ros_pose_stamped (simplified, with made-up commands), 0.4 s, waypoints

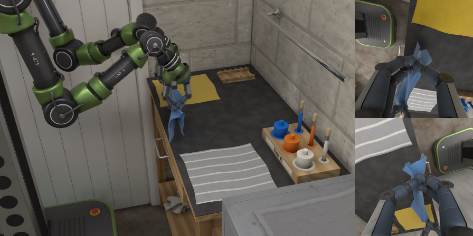R 517 -175 950, -1 0 -100, -97 23 1, 0, tips 0 0 143, 12 11 146, -12 12 142. L 519 -6 951, 0 0 -100, 100 8 0, 0, tips 0 6 141, 12 -6 143, -12 0 145. Base. Camera 279 -1359 1649, 16 83 -53, 97 -22 -5
right_pose: {position: {x: 0.5165, y: -0.1752, z: 0.9499}, orientation: {x: 0.620, y: -0.784, z: -0.002, w: 0.002}}
right_gripper: {position: 0.0000}
right_thumb: {thumb_x: 0.0000, thumb_y: 0.0003, thumb_z: 0.1430}
right_index: {index_x: 0.0115, index_y: 0.0109, index_z: 0.1459}
right_middle: {middle_x: -0.0115, middle_y: 0.0123, middle_z: 0.1424}
left_pose: {position: {x: 0.5188, y: -0.0057, z: 0.9506}, orientation: {x: -0.678, y: -0.735, z: 0.000, w: 0.002}}
left_gripper: {position: 0.0000}
left_thumb: {thumb_x: 0.0000, thumb_y: 0.0061, thumb_z: 0.1412}
left_index: {index_x: 0.0115, index_y: -0.0057, index_z: 0.1427}
left_middle: {middle_x: -0.0115, middle_y: -0.0005, middle_z: 0.1451}
base: {forward: 0.0000, left: 0.0000, turn_left: 0.000}

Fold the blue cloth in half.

right_pose: {position: {x: 0.5326, y: -0.1756, z: 0.9278}, orientation: {x: 0.621, y: -0.784, z: -0.002, w: 0.001}}
right_thumb: {thumb_x: 0.0000, thumb_y: 0.0222, thumb_z: 0.1283}
right_index: {index_x: 0.0115, index_y: -0.0123, index_z: 0.1354}
right_middle: {middle_x: -0.0115, middle_y: 0.0049, middle_z: 0.1387}
left_pose: {position: {x: 0.5349, y: -0.0061, z: 0.9290}, orientation: {x: -0.678, y: -0.735, z: 0.000, w: 0.002}}
left_thumb: {thumb_x: 0.0000, thumb_y: -0.0116, thumb_z: 0.1312}
left_index: {index_x: 0.0115, index_y: 0.0051, index_z: 0.1376}
left_middle: {middle_x: -0.0115, middle_y: 0.0184, middle_z: 0.1344}
base: {forward: -0.0001, left: 0.0000, turn_left: 0.000}
